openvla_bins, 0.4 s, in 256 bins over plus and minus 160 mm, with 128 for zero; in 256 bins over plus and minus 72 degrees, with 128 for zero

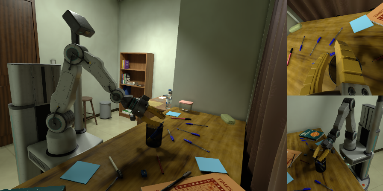R 88 120 767, 87 49 6, -12 34 -93, 30. Camera 403, 5 -98 -21

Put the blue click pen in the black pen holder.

109 83 119 129 123 151 177
